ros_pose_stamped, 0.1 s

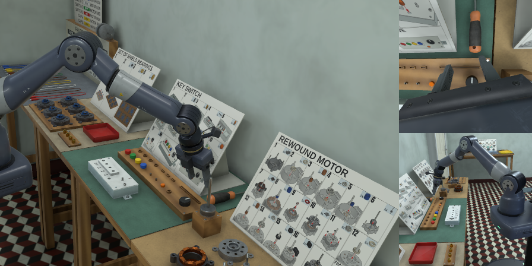R 486 -492 91, 34 0 -94, -1 -100 0, 56. Base. Camera -454 -1259 747, 71 59 -38, 66 -75 8
pose: {position: {x: 0.4863, y: -0.4924, z: 0.0907}, orientation: {x: 0.985, y: -0.004, z: 0.170, w: 0.001}}
gripper: {position: 0.0562}
base: {forward: 0.0000, left: 0.0000, turn_left: 0.000}

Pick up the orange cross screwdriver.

pose: {position: {x: 0.5217, y: -0.5200, z: 0.0886}, orientation: {x: 0.959, y: -0.091, z: 0.266, w: 0.029}}
base: {forward: -0.0002, left: -0.0002, turn_left: 0.000}
